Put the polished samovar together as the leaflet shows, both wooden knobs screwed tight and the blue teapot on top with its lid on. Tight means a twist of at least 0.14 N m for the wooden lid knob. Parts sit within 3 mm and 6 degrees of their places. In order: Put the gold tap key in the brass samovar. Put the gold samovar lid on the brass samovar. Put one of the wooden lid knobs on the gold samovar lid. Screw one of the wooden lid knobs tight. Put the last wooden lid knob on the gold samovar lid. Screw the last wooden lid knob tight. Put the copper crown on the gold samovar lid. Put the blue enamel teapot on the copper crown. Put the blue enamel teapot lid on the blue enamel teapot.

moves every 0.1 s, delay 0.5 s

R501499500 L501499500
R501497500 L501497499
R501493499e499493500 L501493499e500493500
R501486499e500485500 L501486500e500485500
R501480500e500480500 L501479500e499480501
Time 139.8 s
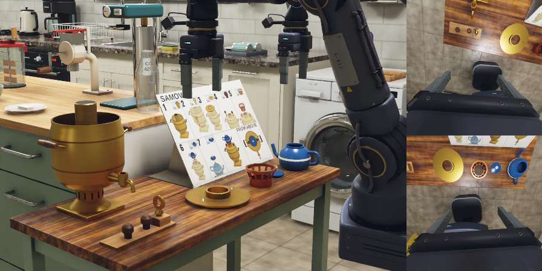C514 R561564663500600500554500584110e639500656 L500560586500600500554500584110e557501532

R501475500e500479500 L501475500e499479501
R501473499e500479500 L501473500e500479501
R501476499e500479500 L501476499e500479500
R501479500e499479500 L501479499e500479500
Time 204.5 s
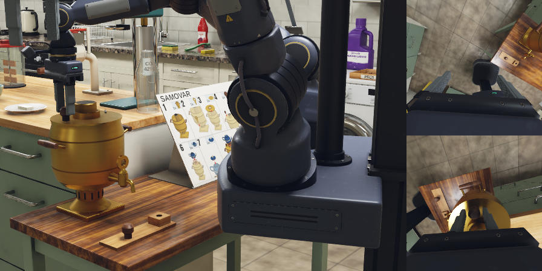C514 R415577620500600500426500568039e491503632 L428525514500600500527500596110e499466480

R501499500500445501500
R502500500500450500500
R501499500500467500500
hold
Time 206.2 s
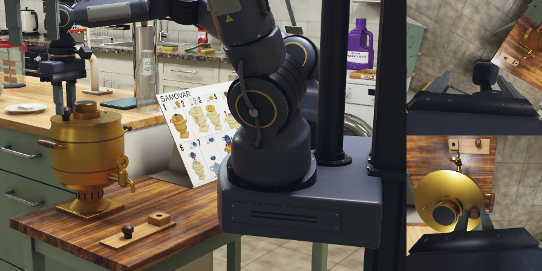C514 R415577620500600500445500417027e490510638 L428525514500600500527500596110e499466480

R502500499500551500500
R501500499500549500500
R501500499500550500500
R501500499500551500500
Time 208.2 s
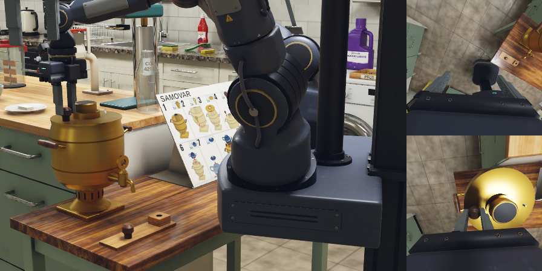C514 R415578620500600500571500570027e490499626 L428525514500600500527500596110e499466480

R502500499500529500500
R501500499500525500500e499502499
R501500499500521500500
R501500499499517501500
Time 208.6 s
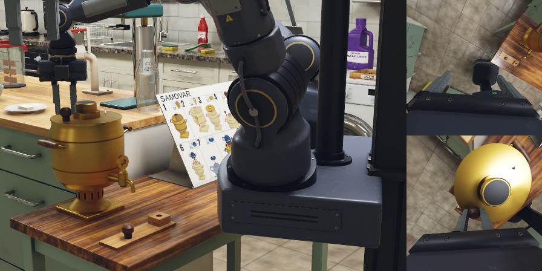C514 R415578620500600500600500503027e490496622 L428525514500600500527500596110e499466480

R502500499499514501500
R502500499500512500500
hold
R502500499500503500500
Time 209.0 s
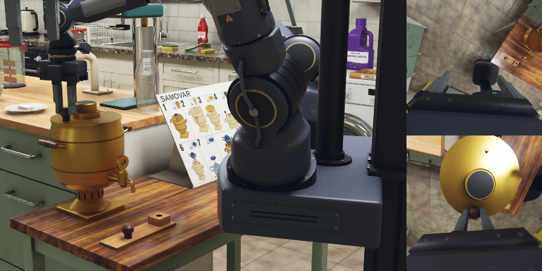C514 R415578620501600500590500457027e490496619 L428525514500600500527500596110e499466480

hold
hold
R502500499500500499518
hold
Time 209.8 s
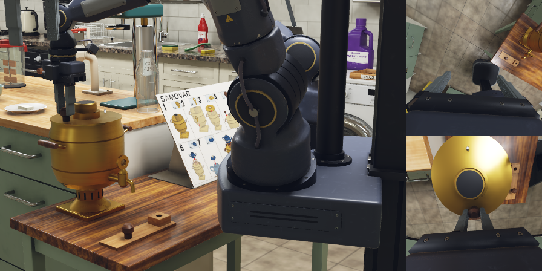C514 R415578619500600500577500436026e490495618 L428525514500600500527500596110e499466480

R501496500
R501485500500499501500
R502475496500496501500
R506481479500486500500
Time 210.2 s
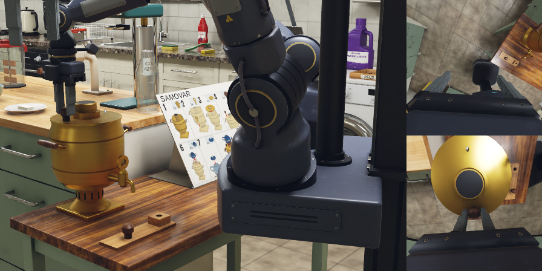C514 R415578619500600500577500436037e490495618 L428525514500600500527500596110e499466480

R510495461500474500500
R516511455500464500500
R520523457500458500500
R522529464500456500500
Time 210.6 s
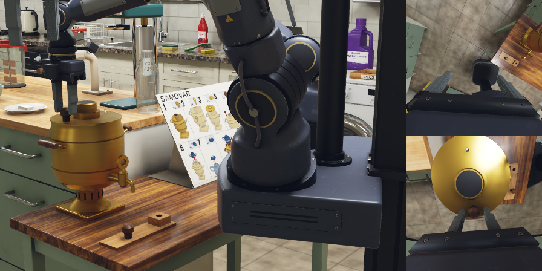C514 R415576619500600500577500437044e490494618 L428525514500600500527500596110e499466480

R523530471500456500500e499503504
R524531476500455500500e498505507
R524530480500457500500e496507507
R525531482500457500500
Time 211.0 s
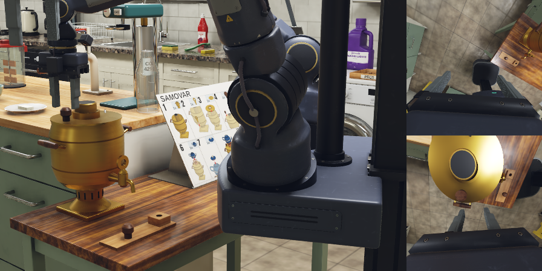C514 R419573605500600500595500468044e493489615 L428525513500600500527500596110e499466480

R524531485500457500500
R525533487500456500500
R527535488500456500500
R528537490500457500500
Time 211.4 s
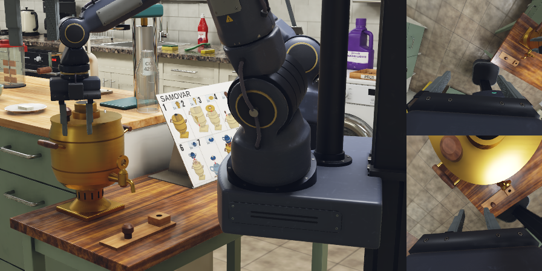C514 R428586592500600500594500534044e493490616 L428525514500600500527500596110e499466480

R529540491500456500500e488521507
R527541494500460500500
R525541497500466500500
R519536498500475500500
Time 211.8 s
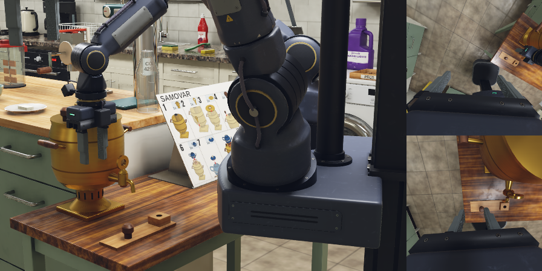C514 R439600585500600500553500585044e491493618 L428525514500600500527500596110e499466480

R512529500500483500500
R506516500500492500500
R503504500500498500500
hold
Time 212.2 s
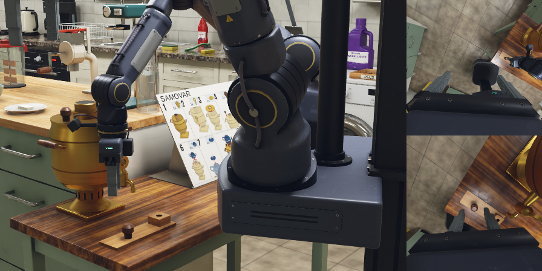C514 R450618581500600500492500600044e486501620 L428525514500600500527500596110e499466480

hold
R500499501
hold
R501505501
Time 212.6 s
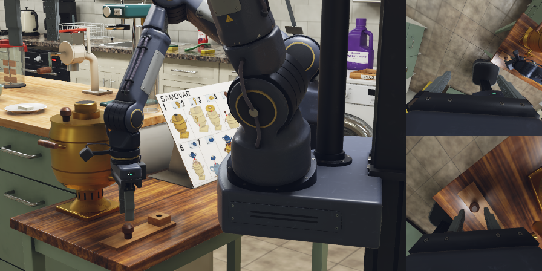C514 R456630581500600500465500594044e482508619 L428525514500600500527500596110e499466480

R501514501
R501520501
R501518500
R501512500
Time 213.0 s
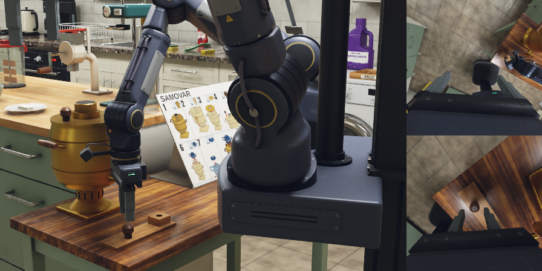C514 R456630581500600500464500593044e482508619 L428525514500600500527500596110e499466480

hold
hold
hold
R501500500500500500460
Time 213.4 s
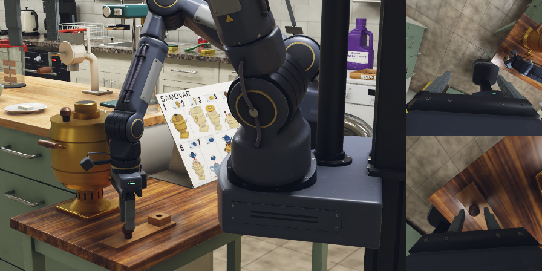C514 R456637581500600500465500593044e480512618 L428525514500600500527500596110e499466480

R501500500500500500460
R501499500500500500460
R501499500500500500462
hold
hold
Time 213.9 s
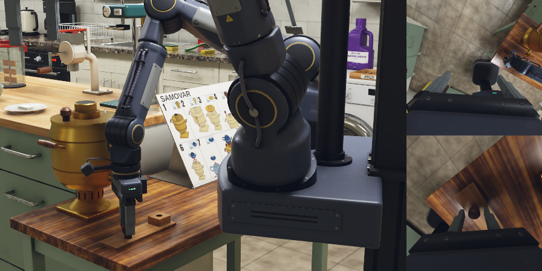C514 R456639581500600500465500593044e479514617 L428525514500600500527500596110e499466480

R501492501
R501478501500498500500e508487509
R501462502500491501500e516477516
R503451505500481500500e523471521
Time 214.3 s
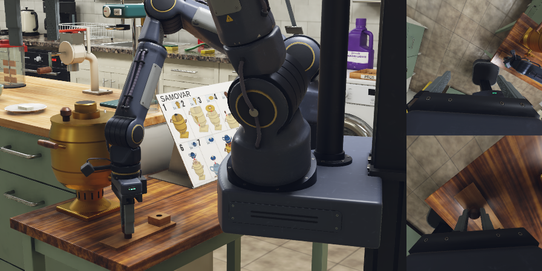C514 R456639581500600500464500593027e479514617 L428525514500600500527500596110e499466480

R506443511500471500500e530469527
R509441518500464500500e536470532
R511443525501459500500e540474534
R511448531501455499500
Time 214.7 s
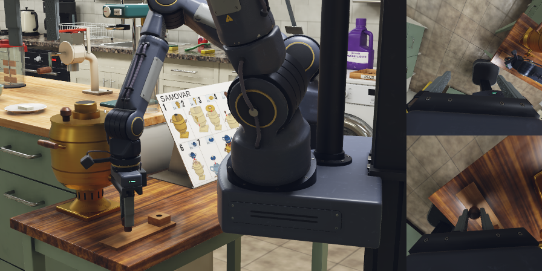C514 R456633581500600500462500592027e480511618 L428525514500600500527500596110e499466480

R510453536500453499500
R507458540500453499500
R503462543501454500500
R499466544501454500500
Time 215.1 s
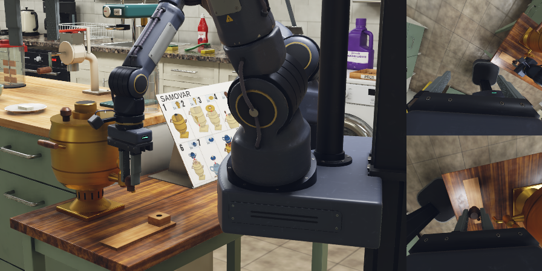C514 R459608587499600500425499566027e493498629 L428525514500600500527500596110e499466480

R493467546500453500500e528503521
R487470548500453499500
R480472548500455500500
R472474547501455500500
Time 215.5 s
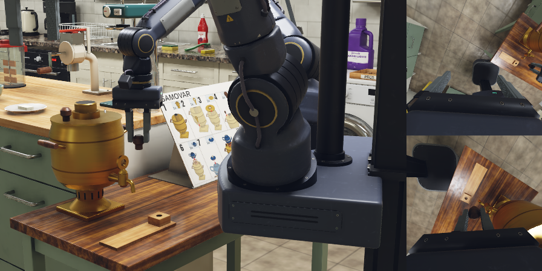C514 R462589603500600500400500504027e512489643 L428525514500600500527500596110e499466480

R465477544501459500500
R461483537501465500500
R464492529501473501500
R472502519500482501500
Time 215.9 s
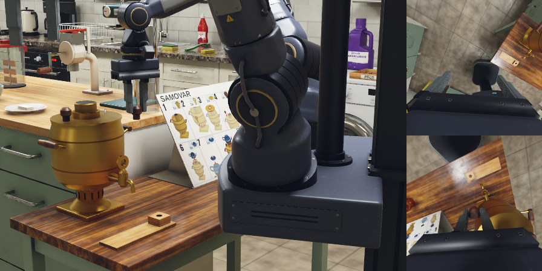C514 R457575623500600500421500439027e525489652 L428525514500600500527500596110e499466480

R482506510501489500500
R492504503501495500500
Re497505501
hold
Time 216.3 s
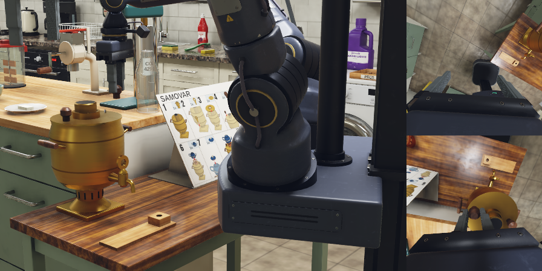C514 R442566641500600500467500406027e520497656 L428525514500600500527500596110e499466480

hold
hold
hold
hold
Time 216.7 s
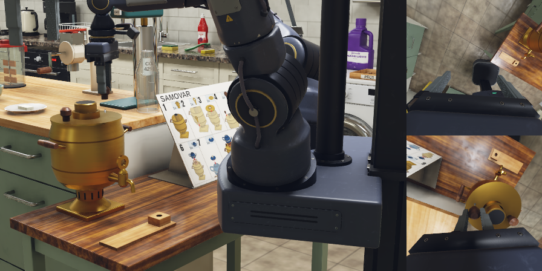C514 R435568645500600500480500402027e513503655 L428525514500600500527500596110e499466480

hold
R500499499
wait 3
R502500500
R502502499
R502504499
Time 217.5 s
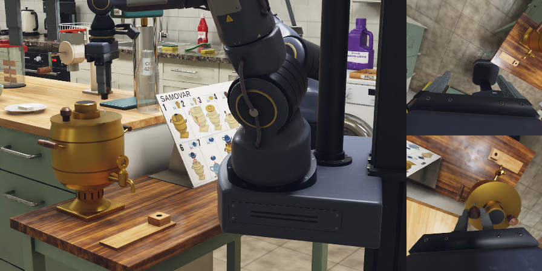C514 R435568645500600500480500402027e512504656 L428525514500600500527500596110e499466480

R501505499
R501505499
R501505499
R501505500
R501505500
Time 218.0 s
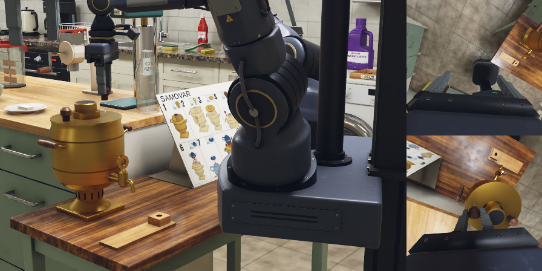C514 R435569644500600500480500402027e513504656 L428525514500600500527500596110e499466480

R501505499
R501505499
R501505499
R501504500
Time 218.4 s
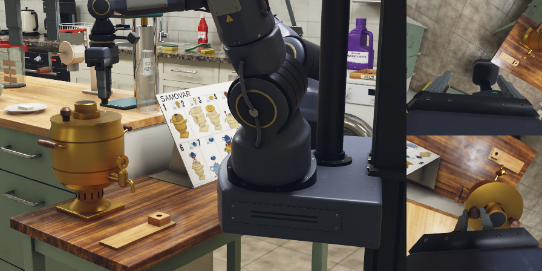C514 R435572644500600500480500402027e512505656 L428525514500600500527500596110e499466480

R501504500
R501505500
R501504499
hold
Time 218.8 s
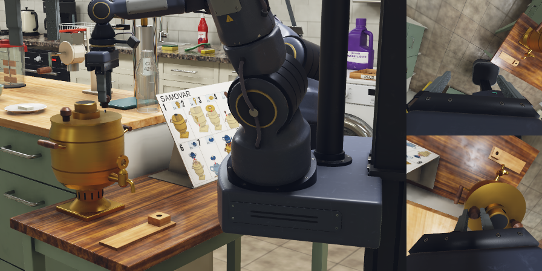C514 R435574644500600500480500402027e512506657 L428525514500600500527500596110e499466480

hold
R501500499500523500500
R501500499499547501500e499495497
R501500499500555501500
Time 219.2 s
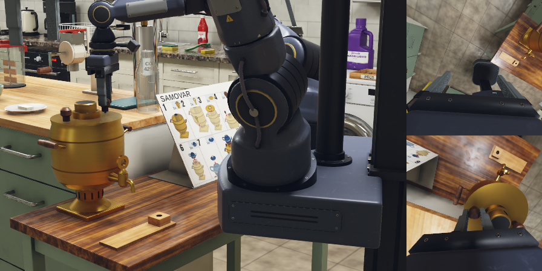C514 R435577644500600500480500402027e512507657 L428525514500600500527500596110e499466480

R501500500500554500500
R501500500499555500500
R501500500500556500500e498495495
R501500500500556500500
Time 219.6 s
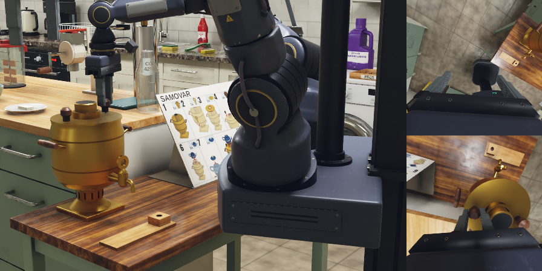C514 R435577644500600500457500410027e512506656 L428525514500600500527500596110e499466480

R501500500500556500500
R502500500500556500500
R502500500500555500500
R501500499500555500500
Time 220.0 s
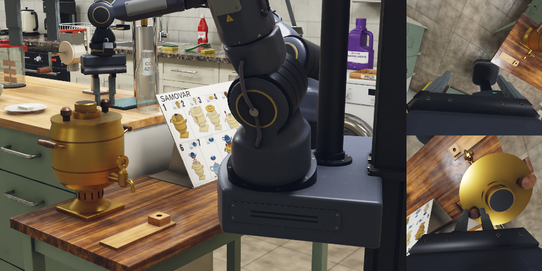C514 R435577644500600500404500471027e512502654 L428525514500600500527500596110e499466480

R501500499499555500500e498495494
R501500499499555500500
R502500500500555500500
R502500499500556500500
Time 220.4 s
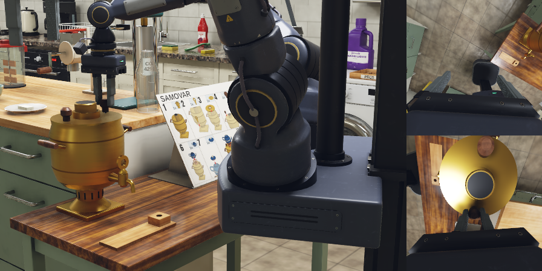C514 R435577644500600500415500552027e511498651 L428525514500600500527500596110e499466480

R502500499499557500500
R501500499499556500500e497496492
R501500499500555500500
R501500499500556500500
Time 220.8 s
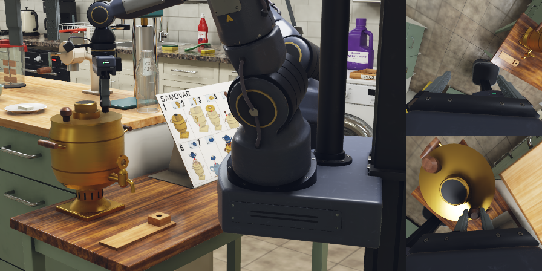C514 R435577644500600500481500598027e510495647 L428525514500600500527500596110e499466480

R501500499499556500500
R501500499499555500500
R501500499500556500500e496496492
R501500499500555501500
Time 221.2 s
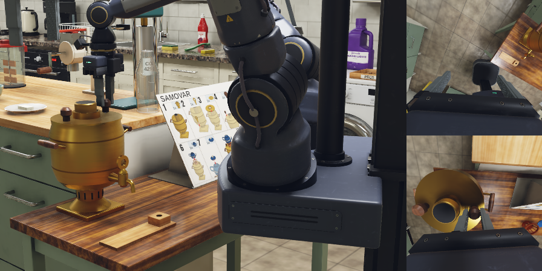C514 R435577645500600500560500580027e509491643 L428525514500600500527500596110e499466480

R501500499500555501500
R500500499500556500500
R500500499500552500500
R500500499500532501500
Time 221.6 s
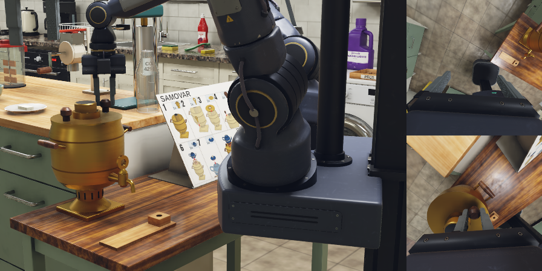C514 R435577645500600500600500508027e508489638 L428525514500600500527500596110e499466480

R501500500500512501500
hold
R501500500500500500500
hold
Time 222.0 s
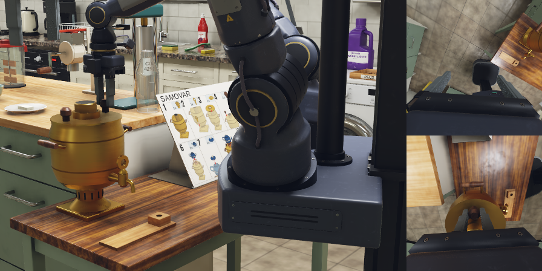C514 R435577644500600500573500432027e506486633 L428525514500600500527500596110e499466480

hold
R500500500500500500512
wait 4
R501500500
R502499500500496501500
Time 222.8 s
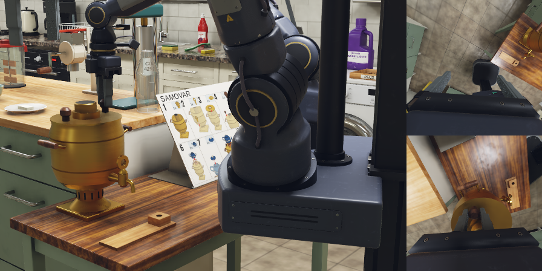C514 R435577644500600500558500419027e506486631 L428525514500600500527500596110e499466480

R502499499500477500500
R501499499500456500500e503506512
R500500500500447500500
R501499501500446500500
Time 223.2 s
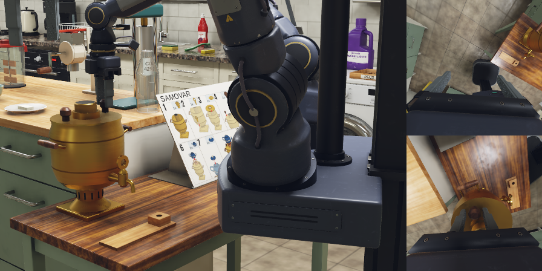C514 R435577644500600500558500419039e505486631 L428525514500600500527500596110e499466480

R501499499500445500500
R501499499500445500500
R501499500501446500500e503508512
R501499500501445501500
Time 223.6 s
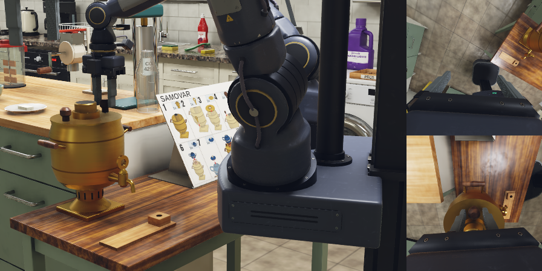C514 R435577644500600500588500452039e506487634 L428525514500600500527500596110e499466480

R501500500500445500500
R501500500500444500500
R501499500500445500500
R501499499500445500500
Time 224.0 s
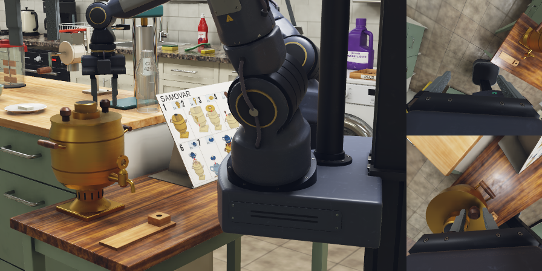C514 R435577644500600500595500532039e508489638 L428525514500600500527500596110e499466480

R501499499500445500500e501510511
R501500500501445500500
R501500500501446500500
R501499499500444500500
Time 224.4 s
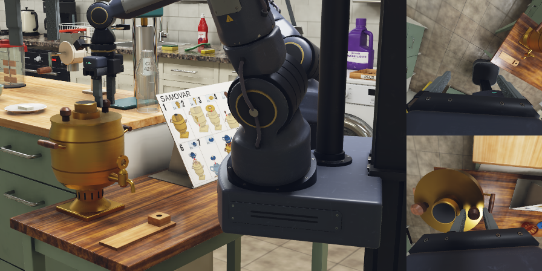C514 R435577645499600500541500591039e509492643 L428525514500600500527500596110e499466480

R501499500500446500500
R501499500500445500500e501512510
R500499499500445500500
R501500500500445500500
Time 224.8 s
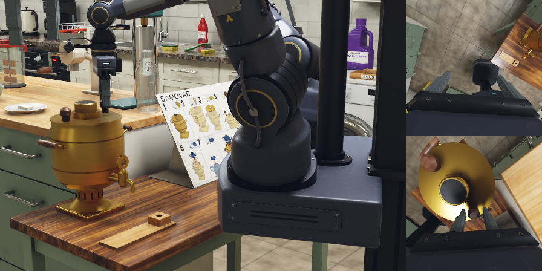C514 R435577645500600500460500592039e510495647 L428525514500600500527500596110e499466480

R501499500501446501500
R501499500501445501500
R501499499500445500500e500512508
R501500499500449500500
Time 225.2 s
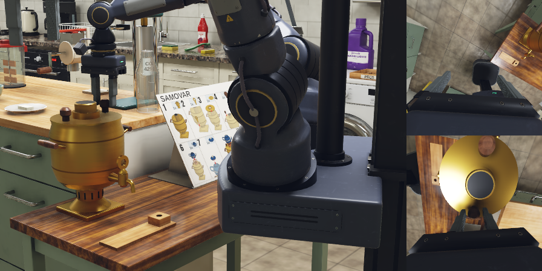C514 R435577645500600500405500532039e511499651 L428525514500600500527500596110e499466480

R501500500500467500500
hold
hold
hold
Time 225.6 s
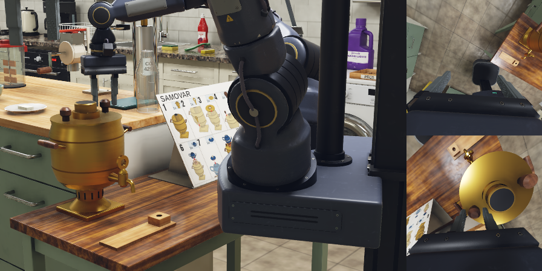C514 R435577645500600500412500453039e512502654 L428525514500600500527500596110e499466480

R501499499500500500461
hold
hold
hold
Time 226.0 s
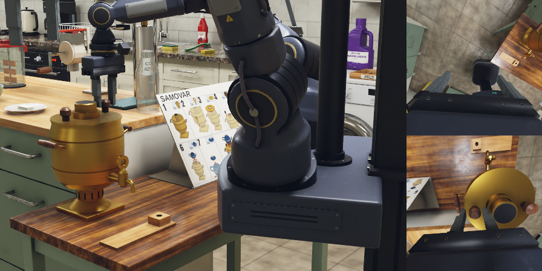C514 R435577645500600500437500422039e512505656 L428525514500600500527500596110e499466480

hold
R501499500
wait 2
R501499500500513500500
R501499500500535500500
R501499500500550500500
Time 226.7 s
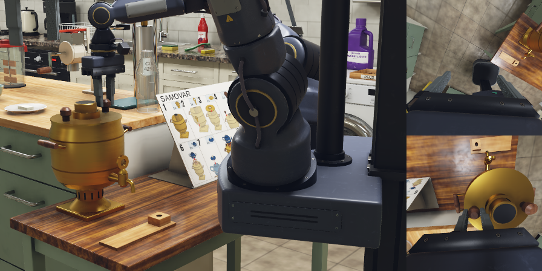C514 R435577645500600500437500422027e512505656 L428525514500600500527500596110e499466480

R501499499500554500500e498494494
R501499499500555500500
R501499499500554500500
R501499500500555500500
R500499500500556500500e497494494
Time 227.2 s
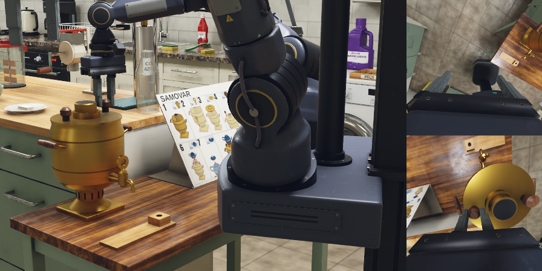C514 R435577645500600500420500440027e511504655 L428525514500600500527500596110e499466480

R500499499500554500500
R500499499500554500500
R501499499500555500500
R501499499500556500500
